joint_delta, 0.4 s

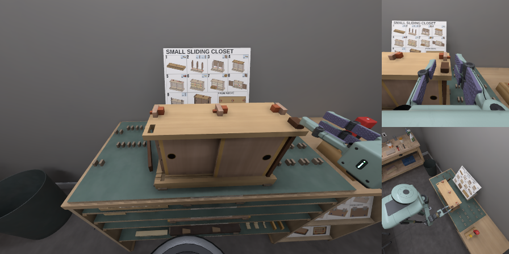R joints 114 56 -23 131 -81 74 1, 471 -323 336, 100 -1 -6, -1 -100 1, 42. Torso joints 618. Base. Camera 243 -5 511, 80 -4 -60, -6 -100 0

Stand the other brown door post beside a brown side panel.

R439657471381539542549506 B500500500
